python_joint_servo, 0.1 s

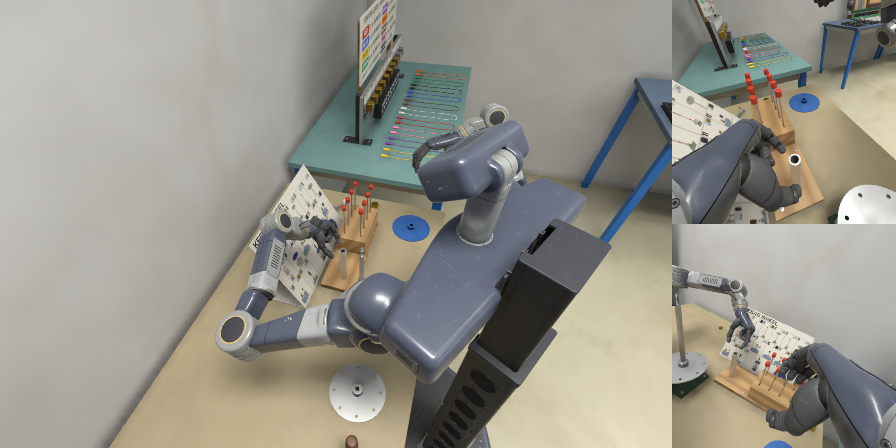R joints 84 68 -34 108 117 -102 -1, 332 -292 1082, 0 42 -91, 79 55 26, 50, tips 15 14 124, 21 80 125, 4 79 126, -12 80 122, -28 82 109. L joints 41 75 -80 91 110 -69 -8, 421 26 912, -45 -23 -87, -46 89 0, 31, tips 15 -15 124, 15 -78 125, 7 -44 74, -10 -40 64, -22 -40 58. Torso joints 489. Base. Camera -149 499 1753, 54 -46 -71, -67 -74 -4
right.servo_j([1.473, 1.180, -0.588, 1.887, 2.034, -1.778, -0.016])
right.gripper.move(0.050)
right.move_thumb(0.015, 0.014, 0.124)
right.move_index(0.021, 0.080, 0.125)
right.move_middle(0.004, 0.079, 0.126)
right.move_ring(-0.012, 0.080, 0.122)
right.move_little(-0.028, 0.082, 0.109)
left.servo_j([0.708, 1.317, -1.404, 1.590, 1.928, -1.202, -0.140])
left.gripper.move(0.031)
left.move_thumb(0.015, -0.015, 0.124)
left.move_index(0.015, -0.078, 0.125)
left.move_middle(0.007, -0.044, 0.074)
left.move_ring(-0.010, -0.040, 0.064)
left.move_little(-0.022, -0.040, 0.058)
torso.move(0.489)
base.move(0.000, 0.000, 0.000)

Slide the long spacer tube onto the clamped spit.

right.servo_j([1.474, 1.179, -0.587, 1.887, 2.036, -1.778, -0.016])
right.move_index(0.021, 0.079, 0.126)
left.servo_j([0.677, 1.290, -1.410, 1.532, 1.906, -1.180, -0.158])
left.move_thumb(0.015, -0.016, 0.124)
left.move_ring(-0.010, -0.040, 0.066)
